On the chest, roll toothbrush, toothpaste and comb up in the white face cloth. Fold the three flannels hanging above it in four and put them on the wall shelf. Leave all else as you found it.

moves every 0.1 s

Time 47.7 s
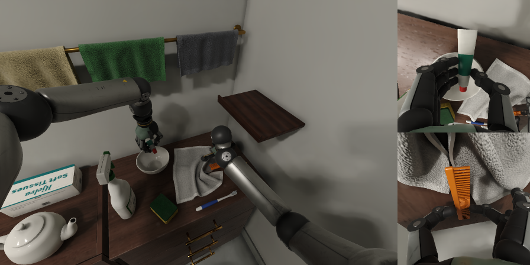C542 R533656370516596522460486590021t500478629i523590638m500517631r477590638e572627287 L450637381495599511584498554021t500521645i523482646m500482646r477484647e422542309 E492542

R500479499502495500500
R495479498500493500500
R490480497500490500500
R487483496500489500500
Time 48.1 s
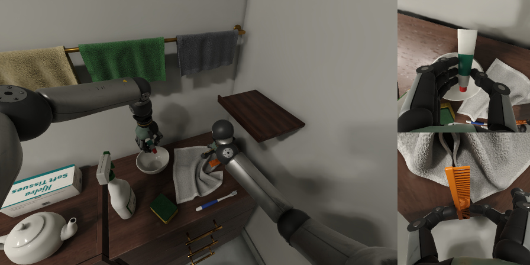C542 R532648369513596525450485585021t500478629i523590638m500517631r477590638e573626289 L450637381495599511584498554021t500521645i523482646m500482646r477484647e422542309 E492542

R484485495500488500500
R483487495500487500500
R484490496500486500500
R485493496500485500500
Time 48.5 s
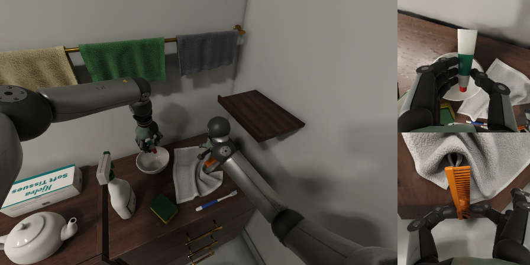C542 R524642368507596527432485572021t500478629i523590638m500517631r477590638e569626289 L450637381495599511584498554021t500521645i523482646m500482646r477484647e422542309 E492542

R486496496500485500500
R487497497500485500500
R489498497500485499500
R489499497500485499500
